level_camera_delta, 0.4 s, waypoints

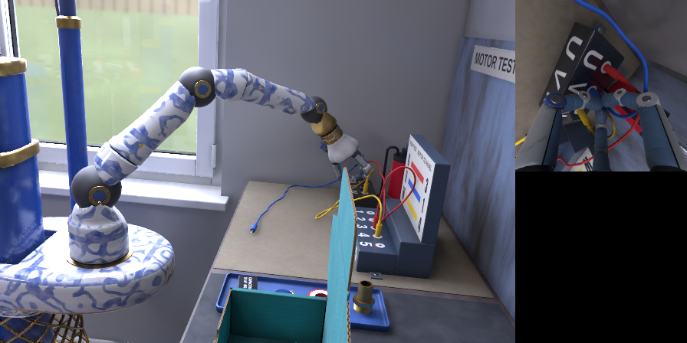R 326 418 1275, 65 76 5, 76 -65 -5, 1, tips 0 -6 130, 9 4 133, -9 5 132. Base. Camera 496, 2 31 95, 100 -6 0

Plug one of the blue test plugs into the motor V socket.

R500496500500500501502t500492501i501502498m498501499 B500500500
